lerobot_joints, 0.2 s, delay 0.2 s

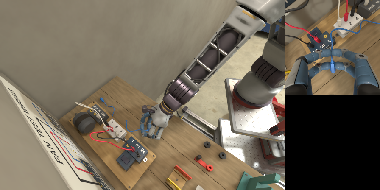R joints -33 26 124 -27 -8 128, 783 337 81, 47 38 -79, 43 -89 -17, 0, tips 18 -8 130, 18 6 130, -18 13 129, -18 -13 129. Torso joints 395. Base. Camera 711 554 655, 18 -57 -80, -97 -24 -5
{"j1.pos": -32.7, "j2.pos": 26.4, "j3.pos": 123.7, "j4.pos": -26.6, "j5.pos": -8.3, "j6.pos": 127.9, "grip.pos": 0, "thumb_x.pos": 18.1, "thumb_y.pos": -8.3, "thumb_z.pos": 130.5, "index_x.pos": 18.4, "index_y.pos": 5.6, "index_z.pos": 130.3, "middle_x.pos": -18.4, "middle_y.pos": 12.7, "middle_z.pos": 128.8, "ring_x.pos": -18.4, "ring_y.pos": -12.7, "ring_z.pos": 128.8, "t1.pos": 394.8, "forward.pos": 0.0, "left.pos": 0.0, "turn_left.pos": 0.0}

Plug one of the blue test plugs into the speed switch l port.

{"j1.pos": -27.1, "j2.pos": 28.7, "j3.pos": 126.3, "j4.pos": -37.5, "j5.pos": -28.8, "j6.pos": 123.7, "grip.pos": 0, "thumb_x.pos": 18.2, "thumb_y.pos": -0.5, "thumb_z.pos": 125.4, "index_x.pos": 18.4, "index_y.pos": -5.8, "index_z.pos": 123.1, "middle_x.pos": -18.4, "middle_y.pos": 2.8, "middle_z.pos": 123.8, "ring_x.pos": -18.4, "ring_y.pos": -3.7, "ring_z.pos": 124.5, "t1.pos": 394.8, "forward.pos": 0.0, "left.pos": 0.0, "turn_left.pos": 0.0}
